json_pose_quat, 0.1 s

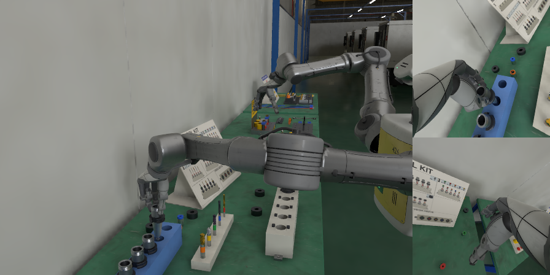R 432 -624 330, -1 0 -100, 66 -75 -1, 104, tips 9 -10 133, 25 112 135, 7 113 135, -11 113 131. L 786 62 169, 0 0 -100, -64 77 0, 23, tips 15 -31 134, 26 -70 135, 6 -71 135, -11 -45 62. Base. Camera 553 1002 627, 9 -96 -25, -100 -9 -2
{"right": {"position": [0.432, -0.624, 0.330], "rotation": [0.002, -0.935, -0.353, 0.002], "gripper": 0.104, "thumb": [0.009, -0.010, 0.133], "index": [0.025, 0.112, 0.135], "middle": [0.007, 0.113, 0.135], "ring": [-0.011, 0.113, 0.131]}, "left": {"position": [0.786, 0.062, 0.169], "rotation": [0.001, 0.337, -0.941, -0.001], "gripper": 0.023, "thumb": [0.015, -0.031, 0.134], "index": [0.026, -0.070, 0.135], "middle": [0.006, -0.071, 0.135], "ring": [-0.011, -0.045, 0.062]}, "base": [0.000, 0.000, 0.000]}

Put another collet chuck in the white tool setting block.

{"left": {"position": [0.775, 0.053, 0.196], "rotation": [0.001, 0.304, -0.953, -0.001], "gripper": 0.009, "thumb": [0.017, -0.050, 0.127], "index": [0.024, -0.059, 0.132], "middle": [0.007, -0.061, 0.131], "ring": [-0.011, -0.045, 0.061]}}
